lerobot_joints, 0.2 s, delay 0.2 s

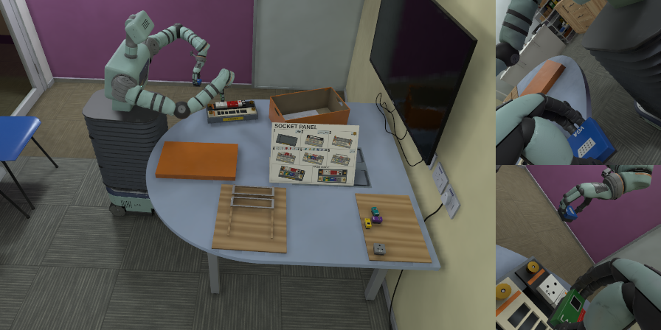R joints 80 20 -27 67 121 -119 -13, 566 11 167, 0 0 -100, -26 96 0, 38, tips 13 15 104, 20 65 105, 5 65 105. L joints 49 84 -34 126 139 -78 -31, 383 217 132, 0 -1 -100, 17 99 -1, 38, tips 12 -14 104, 21 -64 105, 5 -65 106. Torso joints 162. Base. Camera 855 -1882 1419, -5 73 -68, 100 9 2
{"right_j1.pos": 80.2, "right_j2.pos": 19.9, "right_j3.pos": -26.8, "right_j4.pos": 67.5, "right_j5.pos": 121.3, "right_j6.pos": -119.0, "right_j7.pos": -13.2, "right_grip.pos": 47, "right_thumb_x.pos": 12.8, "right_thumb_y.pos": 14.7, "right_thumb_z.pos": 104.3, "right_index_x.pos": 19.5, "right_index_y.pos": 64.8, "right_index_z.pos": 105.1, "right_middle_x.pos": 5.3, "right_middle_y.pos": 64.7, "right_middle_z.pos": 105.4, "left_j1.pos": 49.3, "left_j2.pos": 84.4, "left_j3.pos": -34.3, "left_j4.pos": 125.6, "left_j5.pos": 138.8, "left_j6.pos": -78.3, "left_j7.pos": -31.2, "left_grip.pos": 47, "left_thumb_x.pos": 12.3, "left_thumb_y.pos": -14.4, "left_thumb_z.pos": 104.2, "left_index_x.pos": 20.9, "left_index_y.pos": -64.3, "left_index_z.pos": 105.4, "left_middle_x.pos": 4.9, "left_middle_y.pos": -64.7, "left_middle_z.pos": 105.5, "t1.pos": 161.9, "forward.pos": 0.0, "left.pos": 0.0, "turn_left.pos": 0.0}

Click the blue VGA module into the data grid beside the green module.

{"right_j1.pos": 80.1, "right_j2.pos": 20.1, "right_j3.pos": -26.8, "right_j4.pos": 67.7, "right_j5.pos": 121.4, "right_j6.pos": -119.0, "right_j7.pos": -13.1, "right_grip.pos": 28, "right_thumb_x.pos": 16.6, "right_thumb_y.pos": 51.6, "right_thumb_z.pos": 89.4, "right_index_x.pos": 17.9, "right_index_y.pos": 45.0, "right_index_z.pos": 100.1, "right_middle_x.pos": 4.9, "right_middle_y.pos": 46.8, "right_middle_z.pos": 99.9, "left_j1.pos": 49.5, "left_j2.pos": 84.4, "left_j3.pos": -34.3, "left_j4.pos": 125.7, "left_j5.pos": 138.7, "left_j6.pos": -78.3, "left_j7.pos": -30.9, "left_grip.pos": 28, "left_thumb_x.pos": 16.0, "left_thumb_y.pos": -51.3, "left_thumb_z.pos": 89.6, "left_index_x.pos": 17.9, "left_index_y.pos": -44.4, "left_index_z.pos": 100.3, "left_middle_x.pos": 4.7, "left_middle_y.pos": -45.4, "left_middle_z.pos": 99.2, "t1.pos": 161.9, "forward.pos": 8.7, "left.pos": 28.5, "turn_left.pos": -0.7}
